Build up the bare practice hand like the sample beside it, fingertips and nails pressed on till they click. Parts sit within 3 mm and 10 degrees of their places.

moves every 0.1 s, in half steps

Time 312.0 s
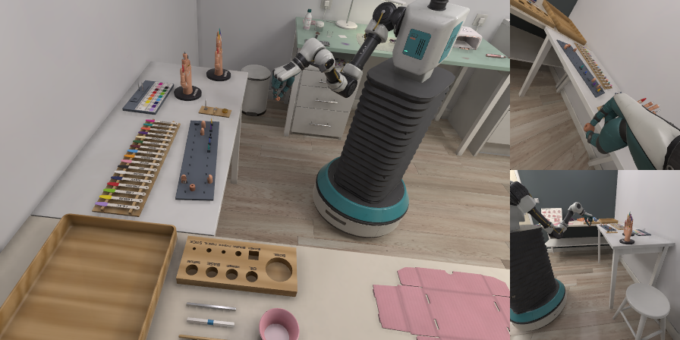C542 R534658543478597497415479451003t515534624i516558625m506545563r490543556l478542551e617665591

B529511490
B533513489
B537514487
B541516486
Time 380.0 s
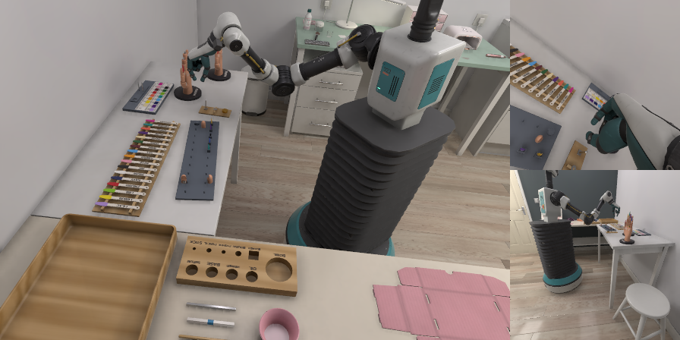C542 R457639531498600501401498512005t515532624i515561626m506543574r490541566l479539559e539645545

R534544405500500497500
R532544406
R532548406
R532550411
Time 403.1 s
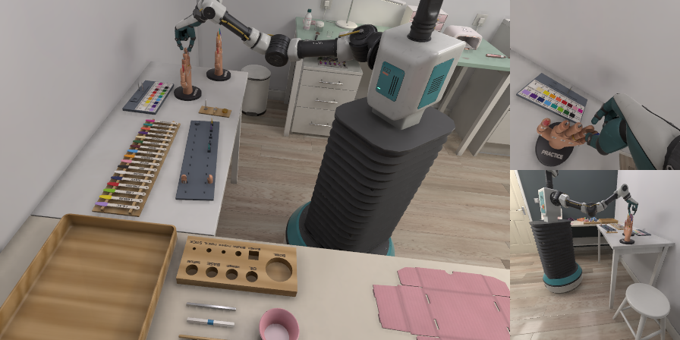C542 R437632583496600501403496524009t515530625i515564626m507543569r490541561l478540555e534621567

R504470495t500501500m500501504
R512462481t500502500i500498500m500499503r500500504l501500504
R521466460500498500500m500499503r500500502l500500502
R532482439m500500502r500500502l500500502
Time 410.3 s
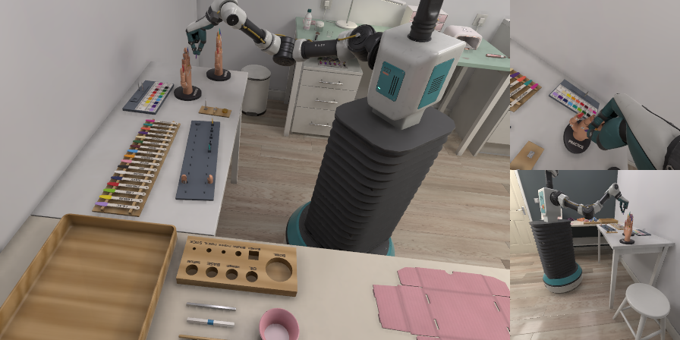C542 R449626566493600500401493515000t515537624i517549625m507545562r490542556l478542551e542625578

R466470580502500504500
R466480567
R468492554500502503500
R479506530
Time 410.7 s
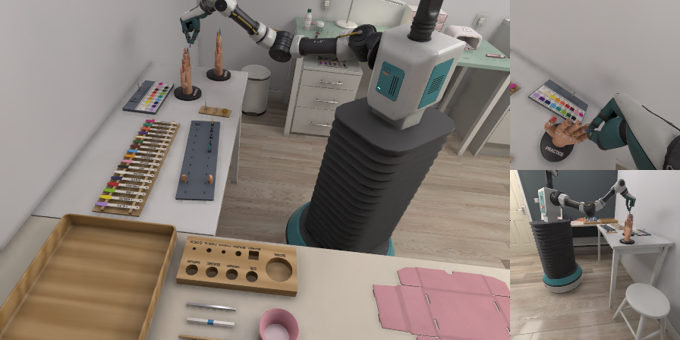C542 R441623581492600500401492515000t515537624i517549625m507545562r490542556l478542551e537620575

R490514513
R499512502
R501504498
R504500498
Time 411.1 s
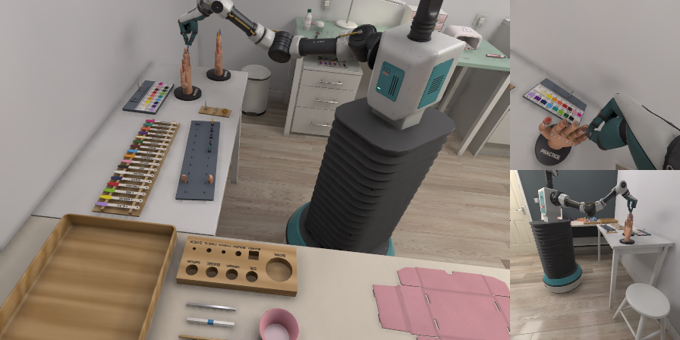C542 R440625582491600501402491515000t515537624i517549625m507545562r490542556l478542551e537620574

hold
hold
hold
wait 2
Rt504514495i501495498
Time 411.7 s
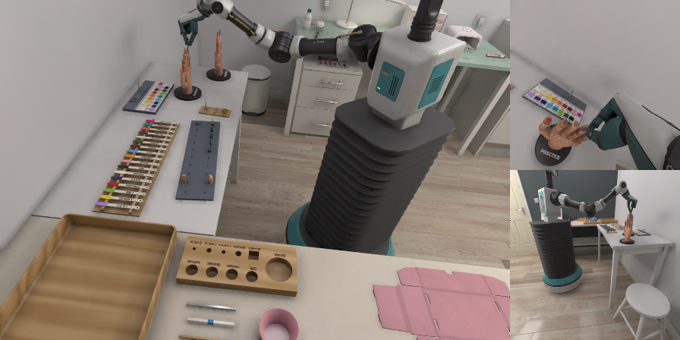C542 R440626582491600501402491516000t515537624i517549625m507545562r490542556l478542551e537620574

hold
hold
hold
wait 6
R503496500500506497500
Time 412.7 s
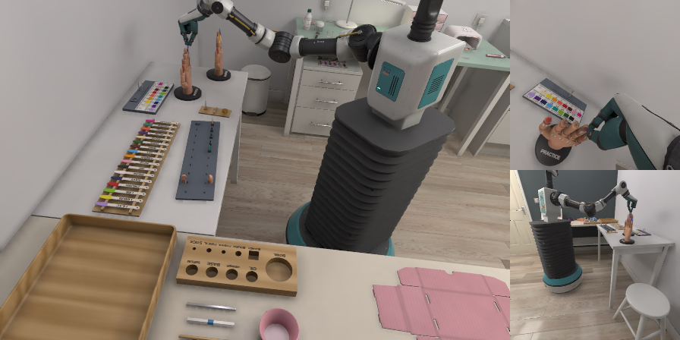C542 R440626582491600501402491516000t515538624i517549625m507545562r490542556l478542551e537620574

R500496500501516493500
R496496499501524488500
R492498497503528487500
R494498498503522490500
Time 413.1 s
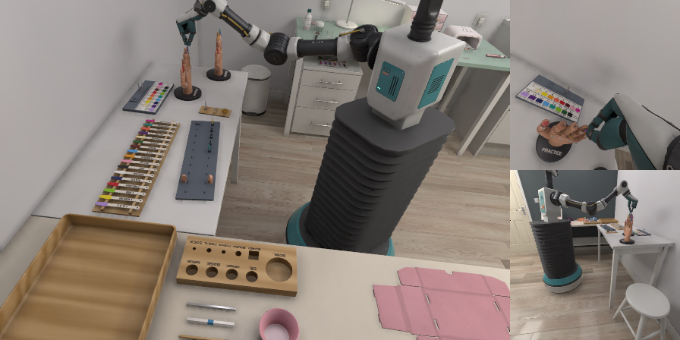C542 R438626582498600502405498530000t515538624i517549625m507545562r490542556l478542551e531618564

R498498499
R502500501
R503504502
R503508500
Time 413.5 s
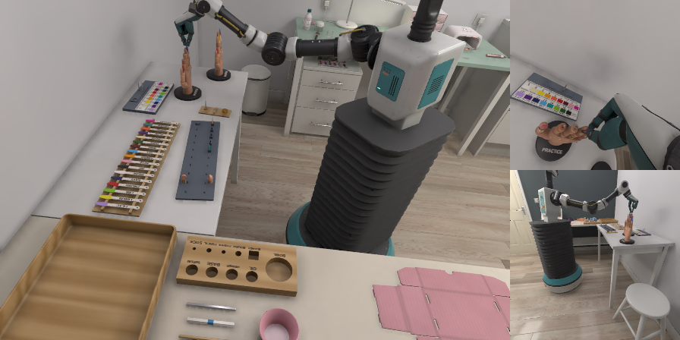C542 R438626582501600503406500534000t515538624i517549625m507545562r490542556l478542551e529617560

R504508498
R504506498
R504496498
hold
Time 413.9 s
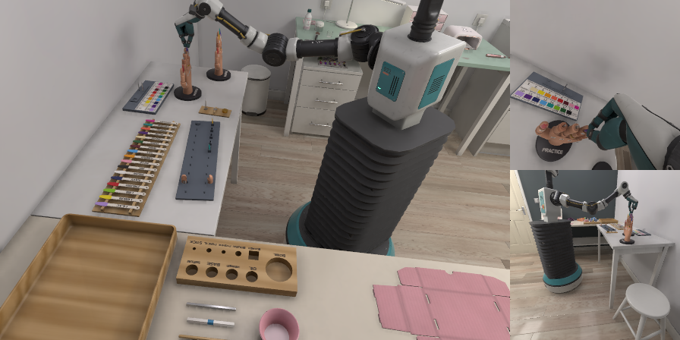C542 R438628582501600503406500534000t515538624i517550625m507545562r490542556l478542551e530618561

hold
hold
R504496501
hold
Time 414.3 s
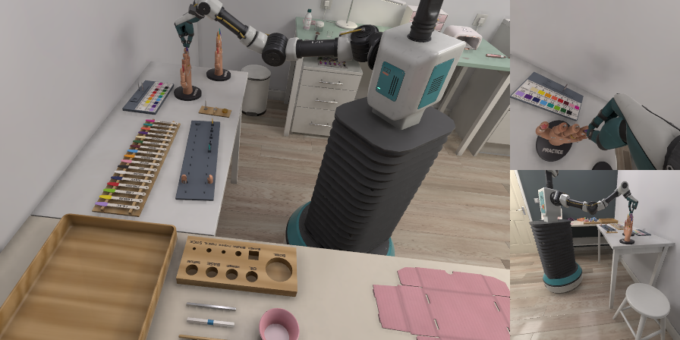C542 R438628582501600503406500534000t515538624i517550625m507545562r490542556l478542551e530618560

Rt504516494
R504498498500504500500t504523491i502487494m500500501
R504498498500510500500t505526489i503483492
R504502498500510500500
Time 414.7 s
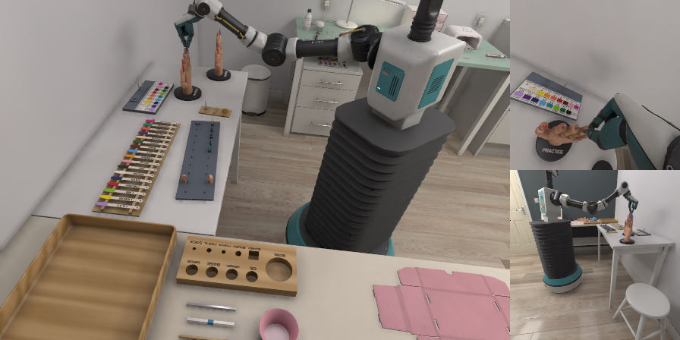C542 R438628582501600503407500537000t515539624i517550625m507545563r490542556l478542551e529618560

R503508500
R503512500i504481491m500500499
R503518500
R503518500
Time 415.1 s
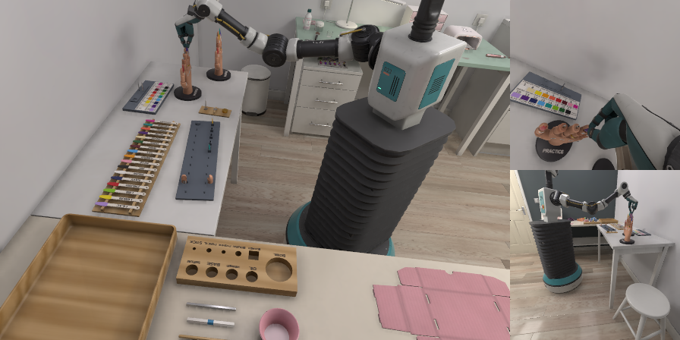C542 R438628582500600503408499539000t515541624i517552625m507545563r490542556l478542551e530619560

hold
R500510500
R500500500t505522490i504480491
R501494498
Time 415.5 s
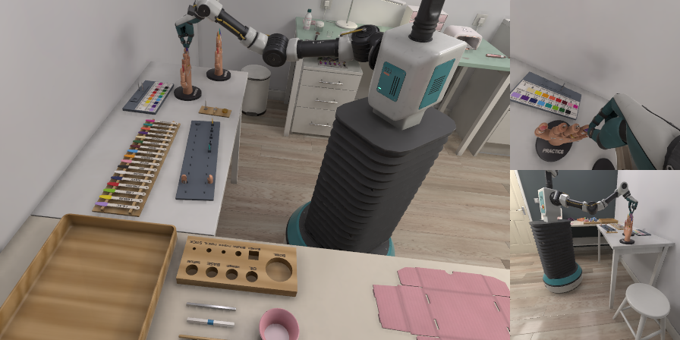C542 R438628583501600502408500539000t515541624i517552625m507545562r490542556l478542551e529618560

R501492498
R504490498
hold
hold
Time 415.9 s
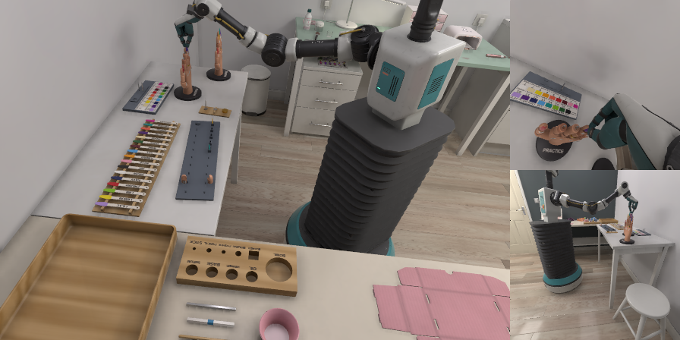C542 R438628583501600502408500539000t515541624i517552626m507545562r490542556l478542551e529618559

R503494500t505520492i504481492
R503496500t502509497i501491497
Rt500499500i500501500
R504498498t500498500i500503500
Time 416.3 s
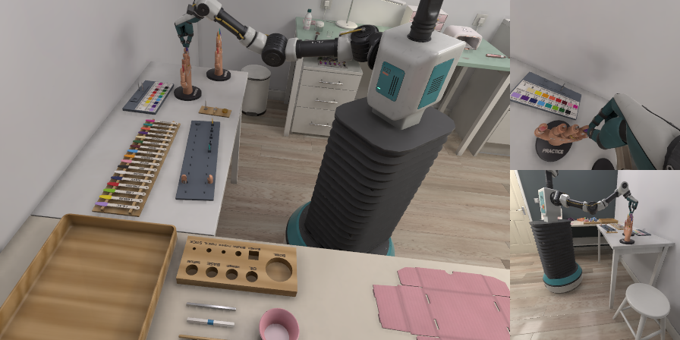C542 R438628583501600503408500539000t515540624i516552626m507545562r490542556l478542551e529618559

Rt500496500i499504500
Rt500493500i499509500m500500502r500498502l500499501
Rt500492500i499508500m500499507r500498506l501498505
Rt500497500i499505500m500499505l500499503
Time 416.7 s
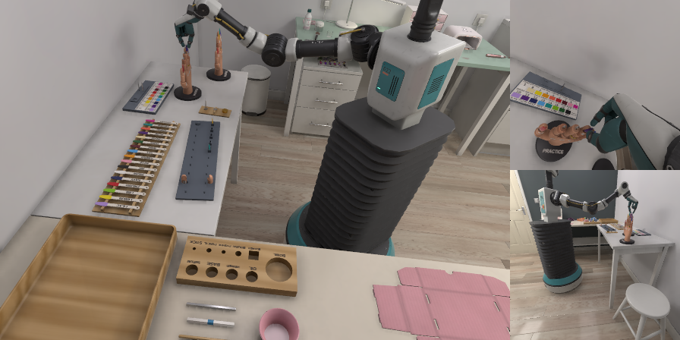C542 R438628583501600503408500539005t515532624i516560626m507545565r490541558l478541553e529618559

R504490498i500501500m500497505l501499505
R505476494500498500500m500499504r500500502l501499504
R507466478500496500500t500495501i500505500m500499504r500500502
R511468450500492500500r500500502l500500502
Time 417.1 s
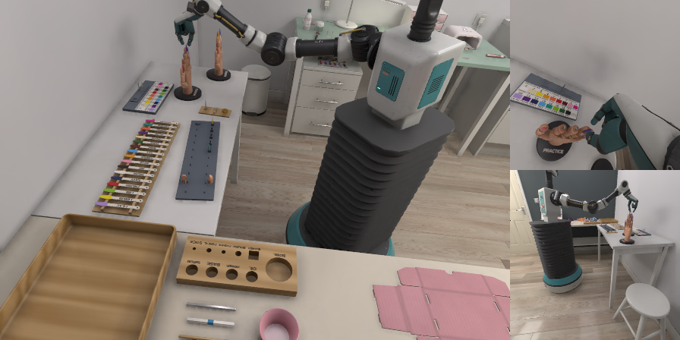C542 R438625581501600502407500538006t515531624i516562626m507542571r490540563l479539558e528616558

R513478424500490500500t500496500m499500502r500500502
R515490403500486500500m499501502r500500502l500500501
R516502391500484500500r500500502
R516512388500482500500m500501501
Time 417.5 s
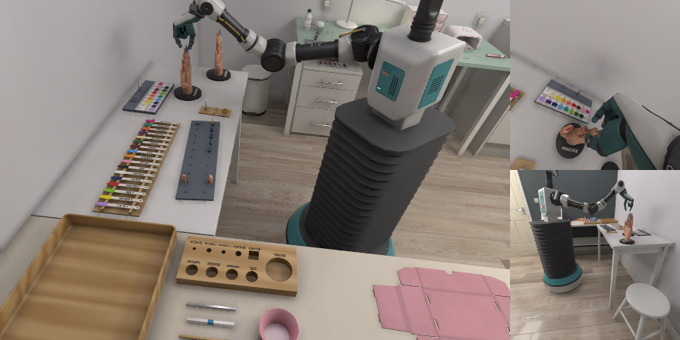C542 R440623563501600503404500529013t515527624i515567626m506543574r490540565l479539559e528621551

R516514388499480502500
R518518389497478500500
R518520389498478499500
R516522391498478499500
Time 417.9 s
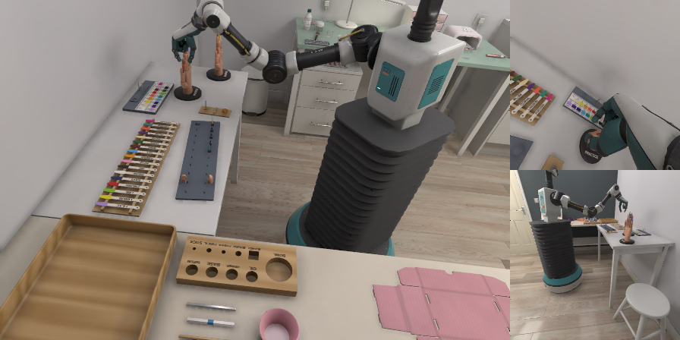C542 R443627540500600502401500515013t515527624i515567626m506543574r490540566l479539560e529629542

R515522393500478500500
R515526393500476500500
R515526393498476499500
R515528393497476500500
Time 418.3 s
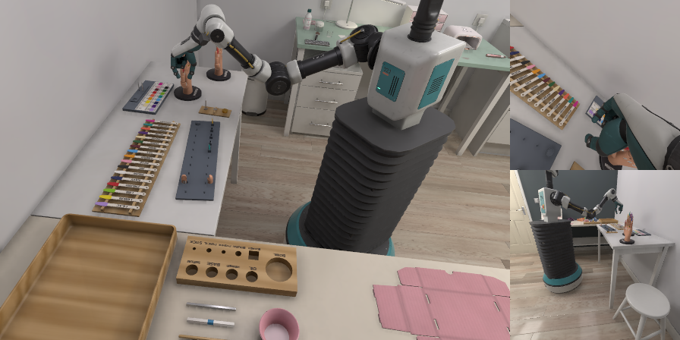C542 R445633518500600502400500498013t515527624i515567626m506543574r490540566l479539560e531634529

R517526394499476502500
R515528395500476500500
R515530393498476499500
R514530394498476499500
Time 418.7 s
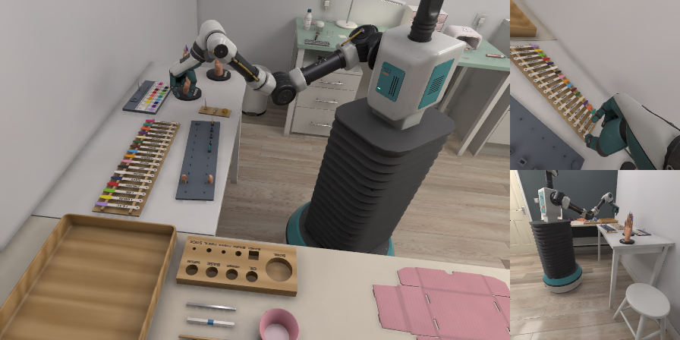C542 R448640496500600502402500482013t515527624i515567626m506543574r490540566l479539560e535637516

R517532394499476502500
R515532395499478502500
R515536395500478500500
R514534397498480499500
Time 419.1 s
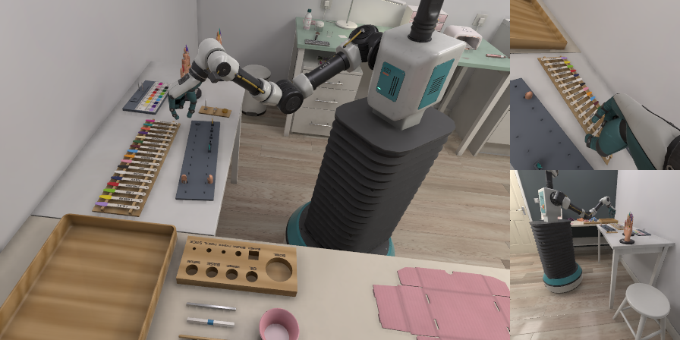C542 R450647475500600501406500466013t515527624i515567626m506543574r490540566l479539560e539637503

R516536398497480500500
R516538398499482502500
R515540400499484502500
R513540401500484500500
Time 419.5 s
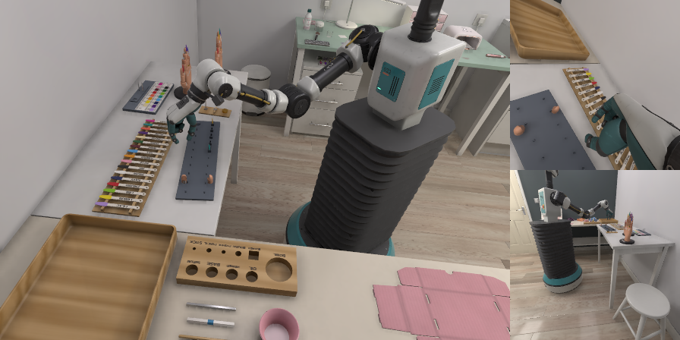C542 R453656454500600501411500454013t515527624i515567626m506543574r490540566l479539560e543635493

R513542409500486500500
R512538423499492502500
R510536442
R508530463
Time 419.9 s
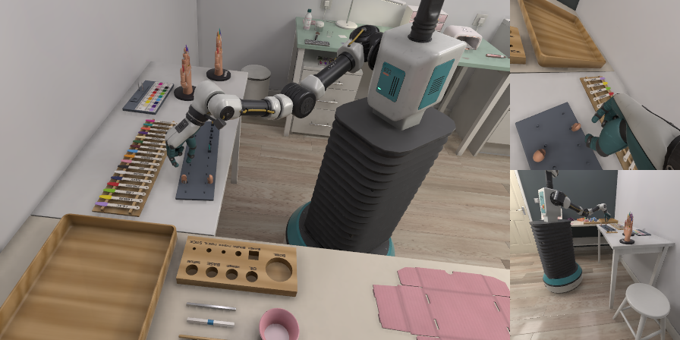C542 R455665437500600500415501448013t515527624i515567626m506543574r490540566l479539560e545630486

R506522479
R503512492
R504504498
hold
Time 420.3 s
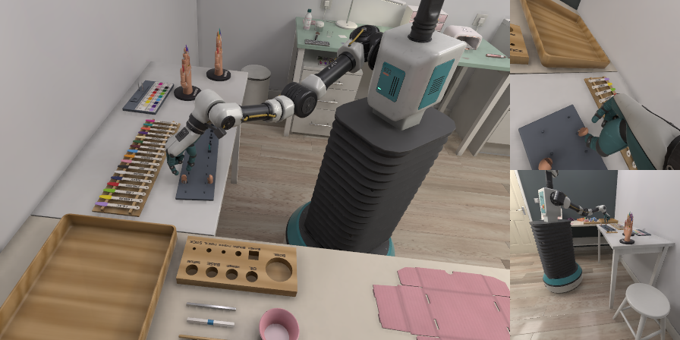C542 R455669435500600500414500448013t515527624i515567626m506543574r490540566l479539560e545629485

hold
hold
R503496500
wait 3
R504506501
R504516501500498500500
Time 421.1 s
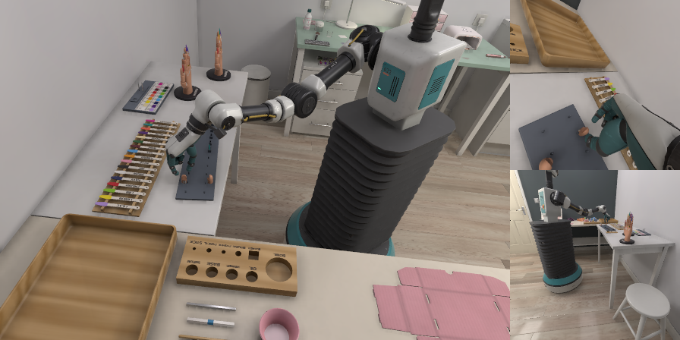C542 R455669435500600500414500448013t515527624i515567626m506543574r490540566l479539560e546629485

R506526502
R504526501
R504524501
R504518501t500504500i500494500
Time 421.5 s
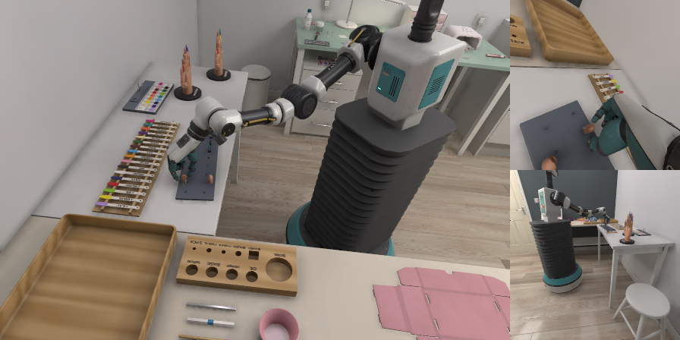C542 R455675435500600500415500447013t515527624i515567626m506543574r490540566l479539560e546631485

R504512501
R503506500t500504500i500493500
Rt500504500i501493500
Rt500504500i500497499
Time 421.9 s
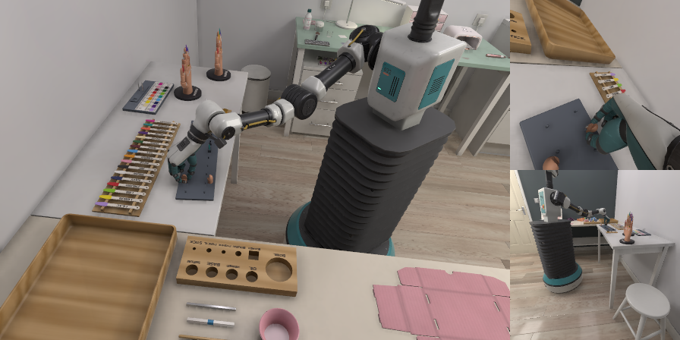C542 R455677435500600500415500447006t515531624i516560626m506544574r490540566l479539560e546631485

Rt500502499i500495498
Rt500507498i501491497m500500498r500500498l500500498
Rt501511496i502488496m500500497r500500497
Rm500500497l501500497
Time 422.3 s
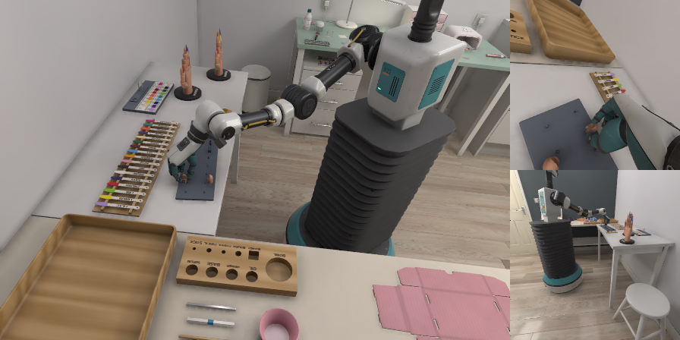C542 R455677435500600500415500447004t515532624i516559626m506544573r490540564l479539558e546631485

R504488501t501511497i502488496m500500497r500500497
R504474501500498500500m500500497r500500497l501501498
R506462512500494500500m500500497r500500497l500500498
R509456530500490500500
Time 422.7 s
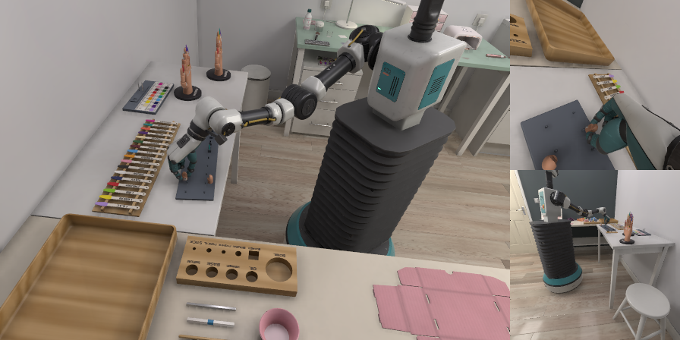C542 R455674435500600500416500446004t515532624i516558625m506544569r490540561l479540555e546631486

R513462555500482500500m500500497r500500497l500500498
R515468578500474500500
R516476591500468500500m500500497r500501497l500501498
R516484593500466500500
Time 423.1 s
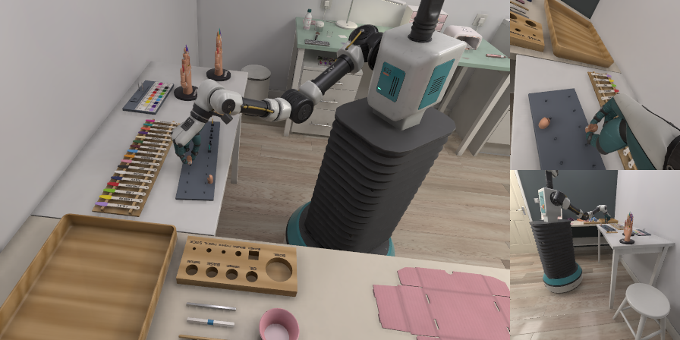C542 R458668450500600500426500433005t515532624i516558625m506544566r491540558l479540553e546641495

R517492592500464500500m500500497l500501498
R519498593501464498500r499501499
R518504590501466498500
R515512588500470497500
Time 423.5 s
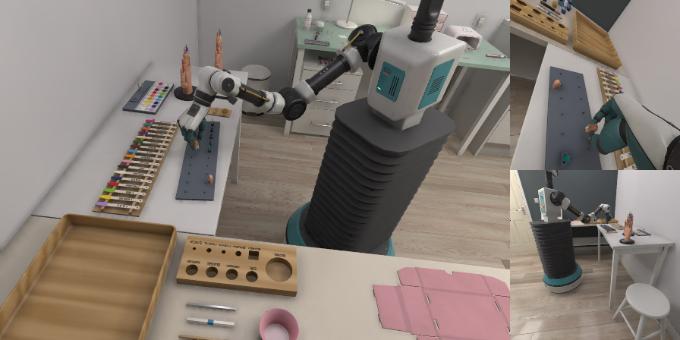C542 R461668469499600500444500417005t515532624i516558625m506544563r490542556l478541551e543648512

R515522575498478499500t502512497m500501499r500502499l500501500
R510530556500486500500
R508532532
R503528512
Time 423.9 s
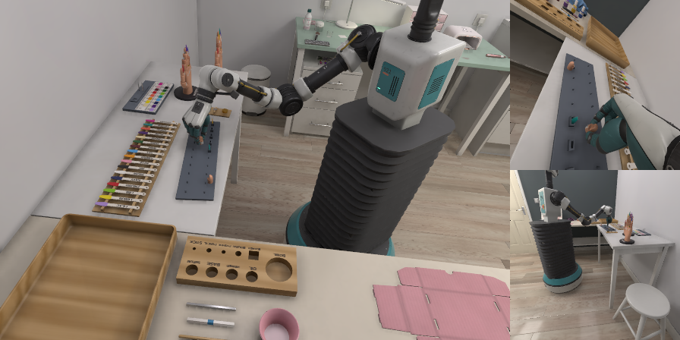C542 R463674481500600500454500411005t515532624i516558625m506545563r490543556l478542551e544652524

R503518502
R503508500
R503502500
hold
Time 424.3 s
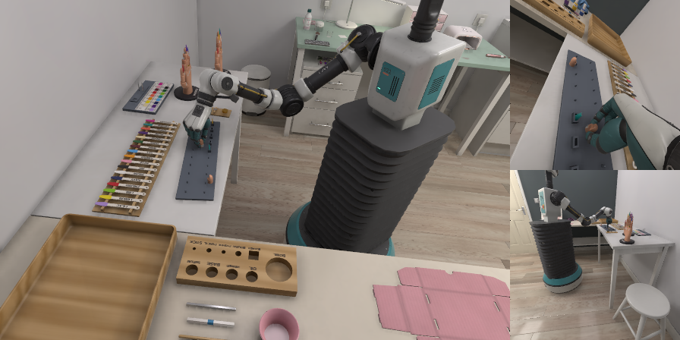C542 R463677481500600500454500411005t515532624i516559625m506545563r490543556l478542551e544652525

hold
hold
R501494498500498500500
R501496498t501509497i501491497
R503498500500500500500t500503499i500497499
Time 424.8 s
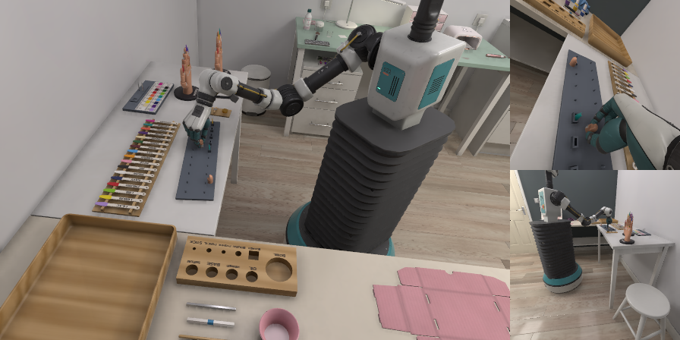C542 R463677481500600500455500411005t515532624i516559625m506545563r490543556l478542551e544652524

R503500500t500499500i500501500
R503500500t500497500i500503500
R503498500t500495500i499505500
Rt500494500i499508500m500498503r500498504l501498503
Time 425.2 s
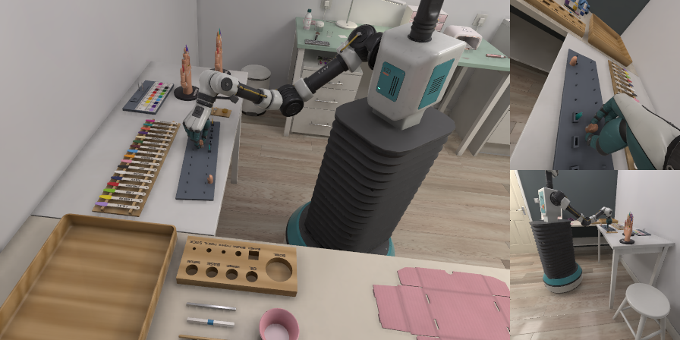C542 R463678481500600500455500411010t515529624i516562626m506545563r490543556l478542551e544652525

Rt500497500m500497505l500499503
Ri500503500m500500506r500498507l501498505
R503494500t500501500m500500504r500500504l500499503
R503482500r500500504
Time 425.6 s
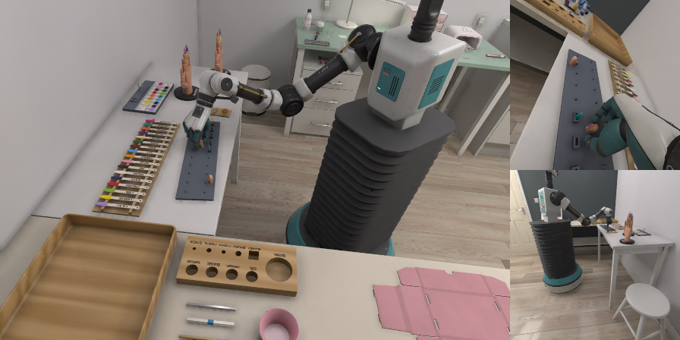C542 R463678481500600500455500411015t515526624i515568626m507544568r490541562l478540556e544652525

R503466500500502500500m500500502r500500502l500500502
R503460500500518500500m500500502r500500502
R503470500500538500500m500500502r500500502
R504482498500554500500m500500502l501500502
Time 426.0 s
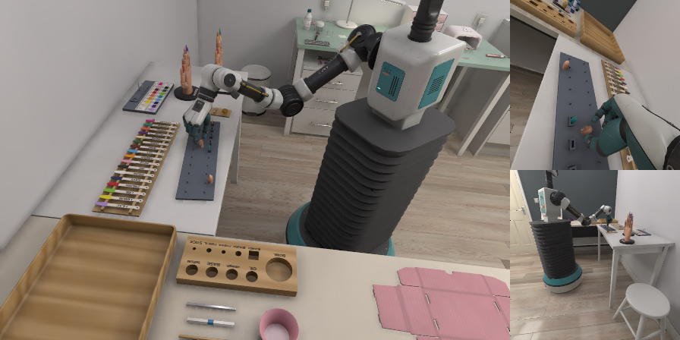C542 R463672481500600500443500418014t515526624i515568626m507543571r490541565l478540558e545653524

R503486500500562500500m500500502r500499501
R503490500500564500500m500500502
R503490500502566501500m500500502
R503490500502566501500
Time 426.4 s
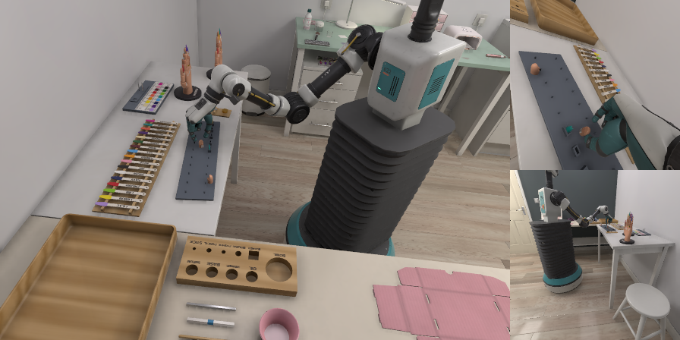C542 R463670481500600500413500450014t515526624i515568626m507543573r490540566l479539560e550657517

R504490498502566501500
R503490500500566500500
R503490500500566500500
R503490500501566498500
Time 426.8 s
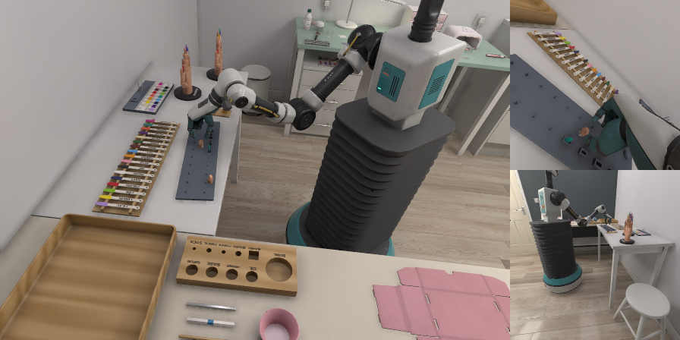C542 R463669481500600499400500495014t515526624i515568626m507543574r490540566l479539560e554657508

R503490500503566500500t500503500i500496500
R503490500502566501500i500495499
R503490500502566501500t500502500i500497500
R503490500500564500500t500503499i500496499
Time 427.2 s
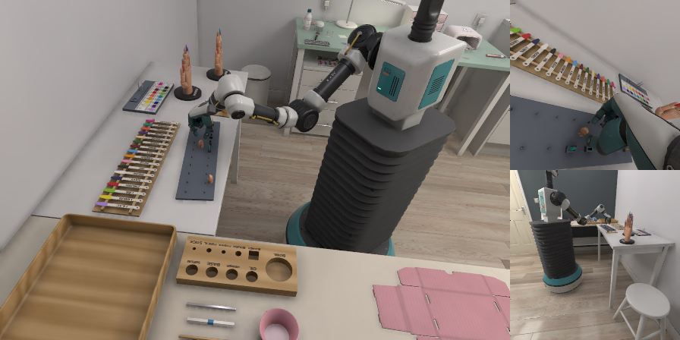C542 R463667481500600500409500541010t515529624i515564625m507543574r490540566l479539560e554652499

R502488501500560500500t500501500i500500501
R503492502502554501500i500501500
R503496502502546501500i500501500
R504504501500532500500
